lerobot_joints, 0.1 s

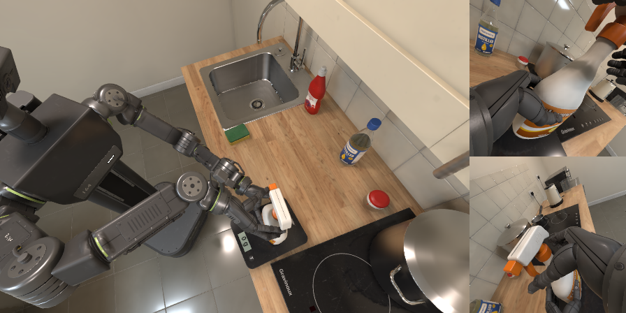R joints 109 4 -107 74 -134 59 -12, 697 93 262, 63 66 -40, 66 -73 -18, 81, tips 13 -10 103, 18 89 104, 3 90 105, -11 90 102, -24 88 86. L joints 33 12 -20 93 6 -44 95, 699 102 130, 63 -73 -28, -76 -65 -1, 49, tips 13 -9 105, 17 -70 106, 2 -71 105, -11 -70 102, -24 -68 92. Torso joints 736. Camera 717 -41 773, -29 39 -87, 90 43 -10
{"right_j1.pos": 108.5, "right_j2.pos": 4.5, "right_j3.pos": -106.7, "right_j4.pos": 74.1, "right_j5.pos": -133.7, "right_j6.pos": 58.8, "right_j7.pos": -11.5, "right_grip.pos": 100, "right_thumb_x.pos": 12.6, "right_thumb_y.pos": -10.4, "right_thumb_z.pos": 103.3, "right_index_x.pos": 17.7, "right_index_y.pos": 89.0, "right_index_z.pos": 104.3, "right_middle_x.pos": 3.3, "right_middle_y.pos": 89.6, "right_middle_z.pos": 105.3, "right_ring_x.pos": -10.5, "right_ring_y.pos": 89.9, "right_ring_z.pos": 102.2, "right_little_x.pos": -23.6, "right_little_y.pos": 87.9, "right_little_z.pos": 85.7, "left_j1.pos": 33.4, "left_j2.pos": 12.1, "left_j3.pos": -20.3, "left_j4.pos": 92.8, "left_j5.pos": 6.0, "left_j6.pos": -43.8, "left_j7.pos": 95.4, "left_grip.pos": 61, "left_thumb_x.pos": 13.3, "left_thumb_y.pos": -8.8, "left_thumb_z.pos": 104.6, "left_index_x.pos": 17.0, "left_index_y.pos": -70.5, "left_index_z.pos": 105.5, "left_middle_x.pos": 2.4, "left_middle_y.pos": -70.7, "left_middle_z.pos": 105.2, "left_ring_x.pos": -11.2, "left_ring_y.pos": -70.4, "left_ring_z.pos": 102.3, "left_little_x.pos": -23.8, "left_little_y.pos": -67.7, "left_little_z.pos": 91.8, "t1.pos": 736.0}

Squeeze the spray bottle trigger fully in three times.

{"right_j1.pos": 108.1, "right_j2.pos": 3.7, "right_j3.pos": -106.8, "right_j4.pos": 72.8, "right_j5.pos": -134.0, "right_j6.pos": 58.4, "right_j7.pos": -11.6, "right_grip.pos": 100, "right_thumb_x.pos": 12.5, "right_thumb_y.pos": -10.3, "right_thumb_z.pos": 103.3, "right_index_x.pos": 17.8, "right_index_y.pos": 89.0, "right_index_z.pos": 104.3, "right_middle_x.pos": 3.3, "right_middle_y.pos": 89.6, "right_middle_z.pos": 105.3, "right_ring_x.pos": -10.6, "right_ring_y.pos": 89.9, "right_ring_z.pos": 102.2, "right_little_x.pos": -23.6, "right_little_y.pos": 87.8, "right_little_z.pos": 85.8, "left_j1.pos": 33.4, "left_j2.pos": 12.2, "left_j3.pos": -20.3, "left_j4.pos": 93.1, "left_j5.pos": 6.1, "left_j6.pos": -43.8, "left_j7.pos": 95.4, "left_grip.pos": 43, "left_thumb_x.pos": 17.3, "left_thumb_y.pos": -56.8, "left_thumb_z.pos": 85.6, "left_index_x.pos": 16.7, "left_index_y.pos": -43.6, "left_index_z.pos": 99.6, "left_middle_x.pos": 3.4, "left_middle_y.pos": -56.0, "left_middle_z.pos": 102.2, "left_ring_x.pos": -9.7, "left_ring_y.pos": -64.0, "left_ring_z.pos": 101.1, "left_little_x.pos": -23.1, "left_little_y.pos": -64.1, "left_little_z.pos": 92.3, "t1.pos": 736.3}
